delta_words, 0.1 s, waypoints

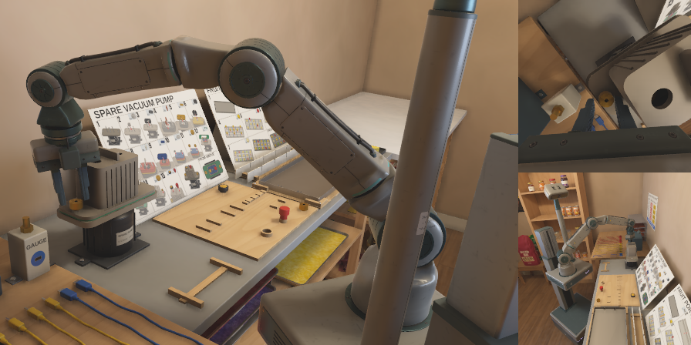R -330 402 849, 6 99 11, 84 -11 52, 32. Base. Camera 563, 3 35 93, 100 -9 0

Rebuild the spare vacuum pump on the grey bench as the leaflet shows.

R right 0 tipnear 2 ccw 41 tipright 4 B500500500
